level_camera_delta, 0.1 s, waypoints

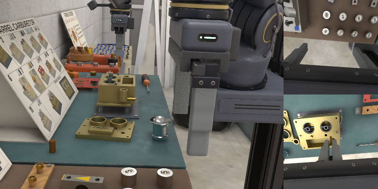R -65 174 1005, 0 100 0, -2 0 100, 6. L 62 140 351, 0 100 0, -3 0 100, 110. Base. Camera 1128, 1 30 96, 100 -5 0

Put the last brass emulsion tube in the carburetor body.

R505515485500500500494 L500500500500500500500 B500500500
